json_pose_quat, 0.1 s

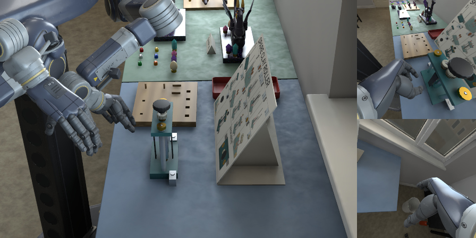R 362 -471 386, 0 0 -100, 100 0 0, 96, tips 15 -12 123, 21 106 124, 4 106 125, -13 107 122, -28 104 102. L 255 -77 136, 57 12 -81, 44 -88 18, 14, tips 15 -26 124, 15 -68 125, 7 -43 74, -10 -40 66, -21 -39 59. Base. Camera 1014 -1256 1100, -38 73 -56, 90 44 -3
{"right": {"position": [0.362, -0.471, 0.386], "rotation": [0.001, -0.707, -0.707, 0.000], "gripper": 0.096, "thumb": [0.015, -0.012, 0.123], "index": [0.021, 0.106, 0.124], "middle": [0.004, 0.106, 0.125], "ring": [-0.013, 0.107, 0.122], "little": [-0.028, 0.104, 0.102]}, "left": {"position": [0.255, -0.077, 0.136], "rotation": [0.014, 0.920, 0.242, 0.309], "gripper": 0.014, "thumb": [0.015, -0.026, 0.124], "index": [0.015, -0.068, 0.125], "middle": [0.007, -0.043, 0.074], "ring": [-0.010, -0.040, 0.066], "little": [-0.021, -0.039, 0.059]}, "base": [0.000, 0.000, 0.000]}

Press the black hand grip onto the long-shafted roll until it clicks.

{"done": true}
